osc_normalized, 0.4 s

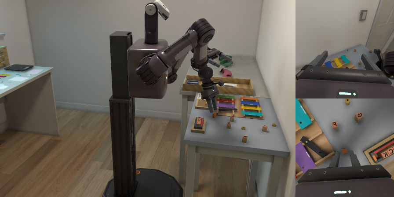R 398 26 46, 26 -17 -95, -53 -85 1, 33. L 451 197 271, 77 -56 -29, -61 -79 -9, 110. Base. Camera 262 -1491 708, -14 92 -37, 99 15 -1

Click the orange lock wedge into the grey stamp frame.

[0.001, 0.003, -0.107, 0.000, 0.000, -0.014, 0.41, 0.001, 0.002, -0.001, 0.000, 0.000, 0.000, -1.00, 0.000, 0.000, 0.000]
